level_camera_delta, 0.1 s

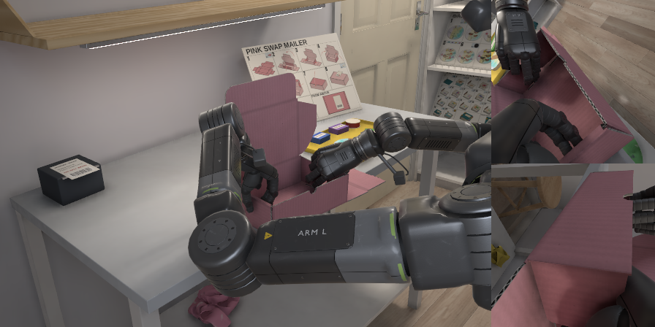R 149 525 1099, -44 65 62, -82 0 -57, 0, tips 15 40 123, 24 51 126, 6 52 125, -10 43 56, -22 42 51. L -4 498 929, -19 98 4, -80 -13 -58, 16, tips 15 -35 122, 23 -66 125, 6 -66 125, -10 -42 59, -21 -41 54. Base. Camera 549, -2 39 92, 100 5 0

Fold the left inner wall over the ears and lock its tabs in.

R501504502500500499500t505534480i492478488m499490495r500500500l500500500 L497499498508500488484t503482493i499514496m500513495r499500499l500500499 B500500500
